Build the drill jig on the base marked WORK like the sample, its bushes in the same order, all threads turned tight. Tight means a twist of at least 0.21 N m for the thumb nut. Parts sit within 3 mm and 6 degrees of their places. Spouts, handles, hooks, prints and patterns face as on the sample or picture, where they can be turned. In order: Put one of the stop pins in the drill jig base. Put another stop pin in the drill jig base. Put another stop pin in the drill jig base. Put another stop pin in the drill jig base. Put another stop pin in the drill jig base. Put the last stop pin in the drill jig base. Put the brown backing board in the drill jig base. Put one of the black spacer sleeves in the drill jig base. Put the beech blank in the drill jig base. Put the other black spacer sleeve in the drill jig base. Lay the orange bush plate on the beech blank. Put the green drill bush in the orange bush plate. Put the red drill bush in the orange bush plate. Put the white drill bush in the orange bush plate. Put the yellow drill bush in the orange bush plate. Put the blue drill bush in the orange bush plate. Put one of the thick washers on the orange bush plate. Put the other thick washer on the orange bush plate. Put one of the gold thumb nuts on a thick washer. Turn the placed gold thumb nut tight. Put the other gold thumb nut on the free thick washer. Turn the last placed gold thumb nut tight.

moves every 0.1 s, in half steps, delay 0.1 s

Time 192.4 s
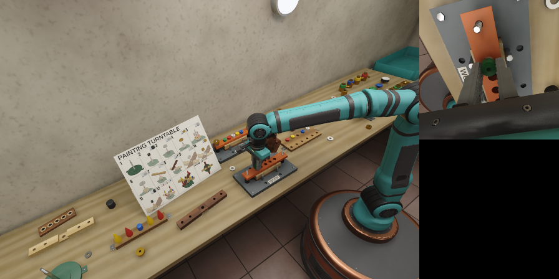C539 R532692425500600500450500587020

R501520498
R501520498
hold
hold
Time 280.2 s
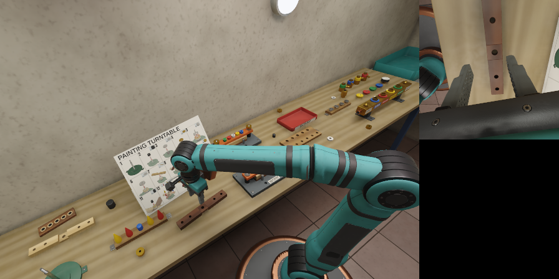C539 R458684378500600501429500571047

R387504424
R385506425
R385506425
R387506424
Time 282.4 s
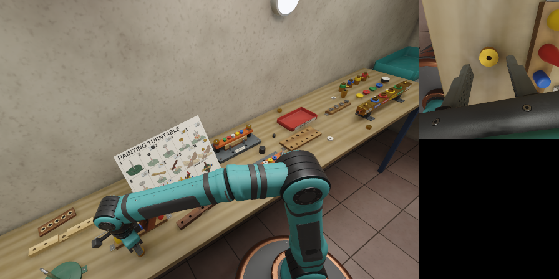C539 R408700345500600500429500571047

hold
R503510500
R506524500
R507544501
R506552500
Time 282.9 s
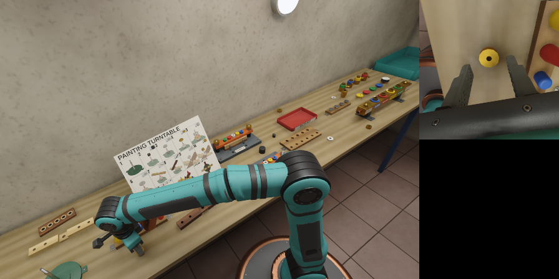C539 R409703345500600500429500571047

R504550501
R503536500
hold
R501504499
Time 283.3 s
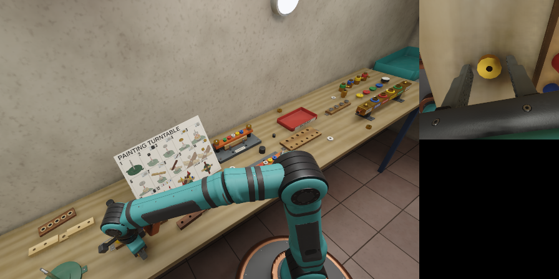C539 R409711346500600500429500571047

hold
hold
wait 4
R500496500500500500460
R500496500500500500460
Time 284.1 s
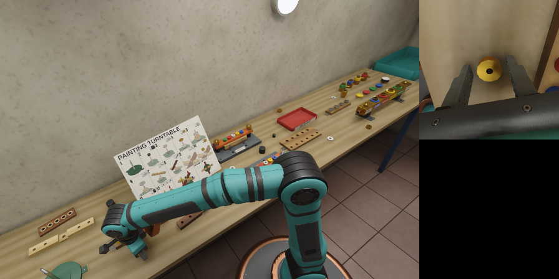C539 R409711345500600500429500571047

R501498499500500500463
hold
hold
hold
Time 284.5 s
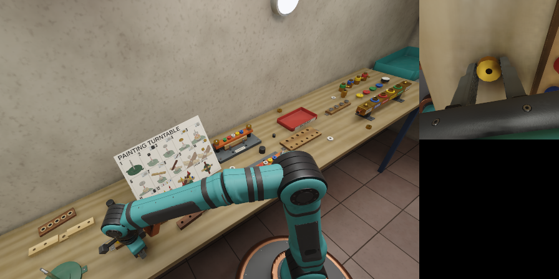C539 R409711345500600500429500571031

R501492501
R501482501
R503462500
R501438499
R511418506500498500500
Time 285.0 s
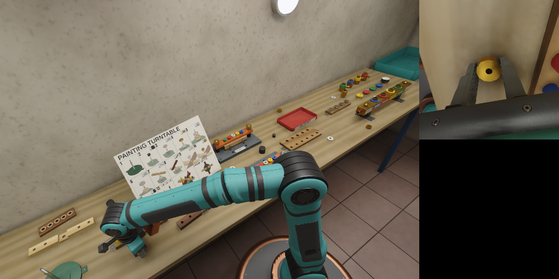C539 R409707345500600500429500571031

R527404515
R554410534500490500500
R580426550500478500500
R599452562500462500500
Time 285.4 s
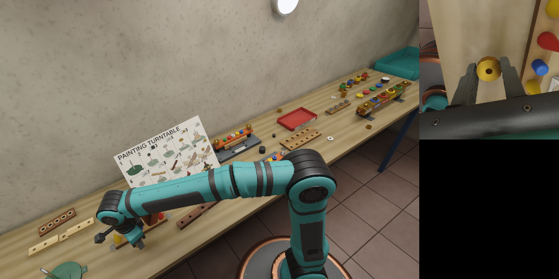C539 R414692349500600500427500568031

R607466568500448500500
R609474570500438500500
R608478570502432499500
R612480570502430499500
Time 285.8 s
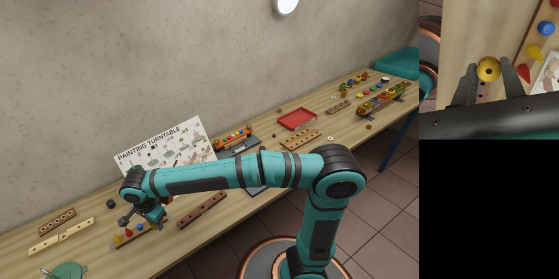C539 R435686363500600499407500537031

R612480570502430499500
R610480569502430499500
R609480569502430500500
R608482568502430500500
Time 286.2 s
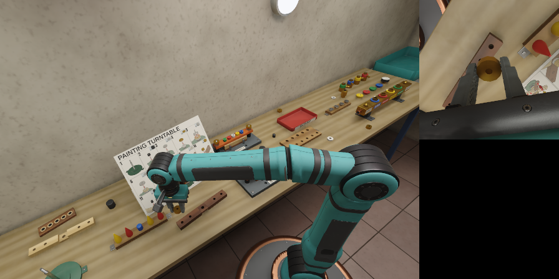C539 R452683374500600499400500500031

R611480568500430500500
R610480569502430500500
R609480570502430501500
R610480569503430499500
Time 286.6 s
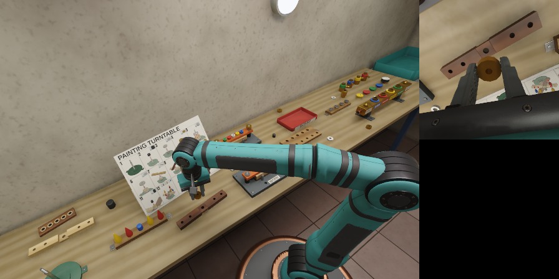C539 R474680388499600500412499453031

R610480569501430498500
R610480569501432498500
R608480570501432498500
R609482570501432499500
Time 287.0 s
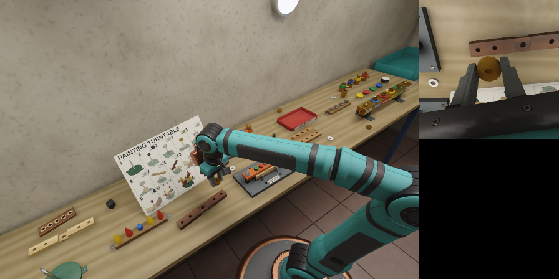C539 R491677399500600499435499424031

R608486570502434499500
R606494568502444499500
R603504565502458499500
R585522555502474499500
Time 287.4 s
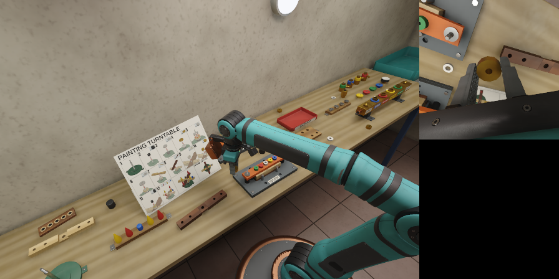C539 R510675411499600499467499405031

R561538540
R533546522501496498500
R513538509
R502526501
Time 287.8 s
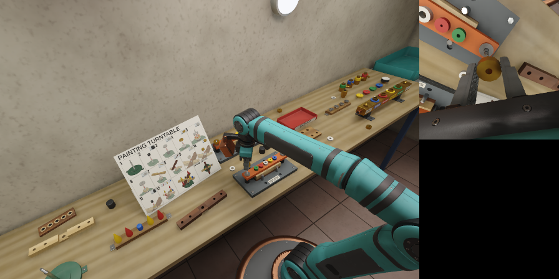C539 R520682418500600500475499403031

hold
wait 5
R498498499
hold
hold
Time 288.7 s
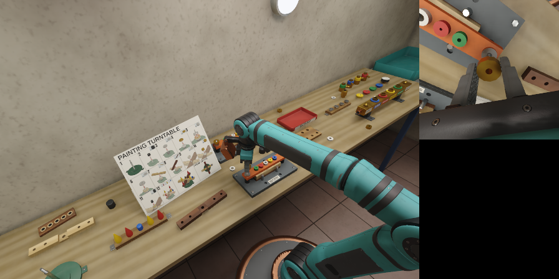C539 R520684418500600500475500403031

hold
R500504498
R500508498
R500514498
R500516498
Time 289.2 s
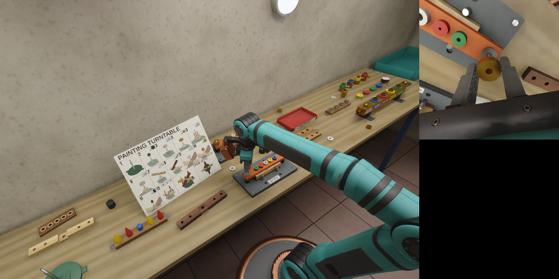C539 R520685418500600500475500403031

R500522498
R500524498
R500522498
R500518498
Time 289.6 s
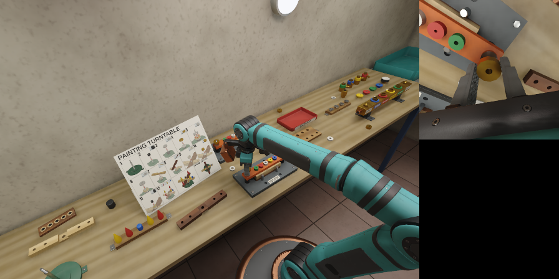C539 R520689418500600500475500403031

hold
hold
hold
R500500498500514500500
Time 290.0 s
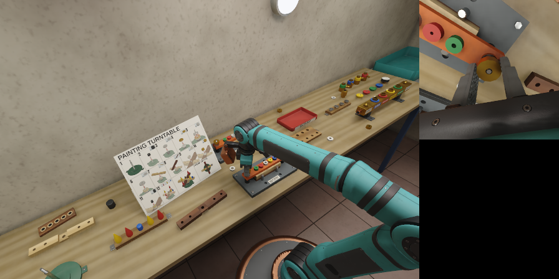C539 R520691418500600500475500403031

R500500498500534500500
R499498498500568500500
R499498498500596500500
R499498498500618500500
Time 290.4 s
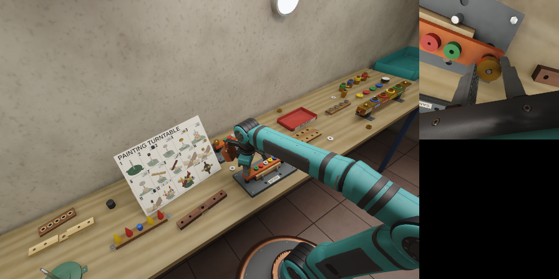C539 R520691418500600500444500417031

R499498498500628500500
R499498499500632500500
R498498496500634500500
R499498497500634500500
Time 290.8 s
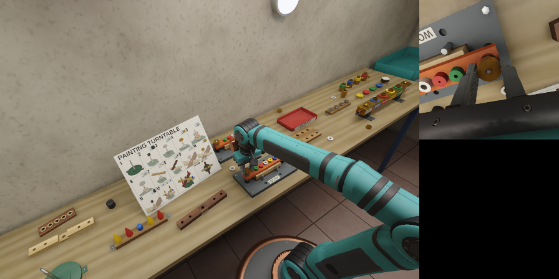C539 R520691418500600500402500482031

R498498498500634500500
R498498496500634500500
R497498497500634500500
R497498497500634500500
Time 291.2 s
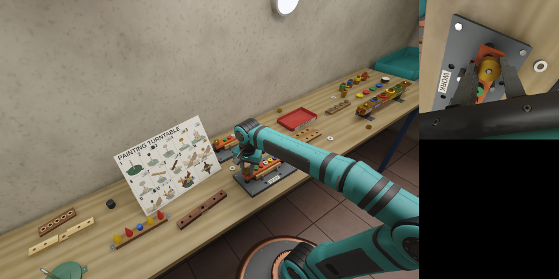C539 R520691418500600500426500567031

R498498497500634500500
R497498497500634500500
R497498498500634500500
R496498499500634500500
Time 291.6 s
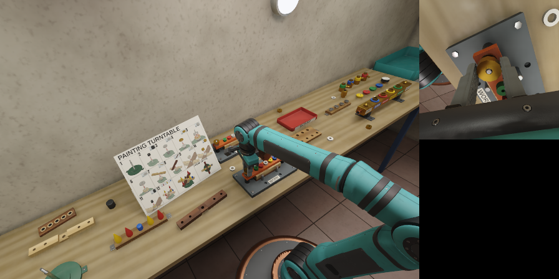C539 R521691418500600500489500599031

R496498498500632500500
R496498498500616500500
R496498499501592502500
R497498499501556502500
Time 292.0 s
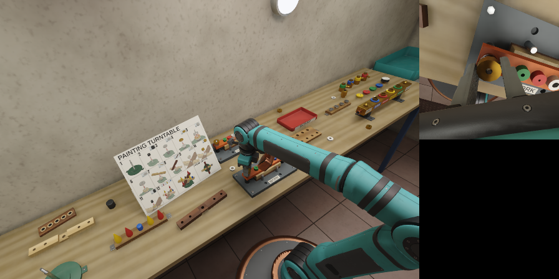C539 R521691418500600500558500582031

hold
hold
hold
R497498500500482500511
